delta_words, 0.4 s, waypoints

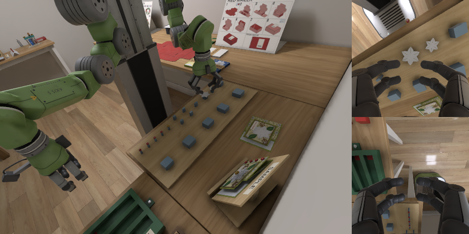R -367 401 242, 2 100 2, -71 0 70, 22, tips 18 -19 131, 18 19 130, -18 19 131, -18 -19 130. L 56 446 636, 1 100 -3, 96 0 27, 37, tips 18 26 131, 18 -27 131, -18 -27 131, -18 26 131. Base. Camera 1312, -12 67 73, 98 18 0

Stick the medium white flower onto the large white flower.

R right 0 close 1t500499500i500500500m500500499r500500500 L right 1 down 38 near 1 open 1t500500500i500500500m500500500r500500500 B500500500
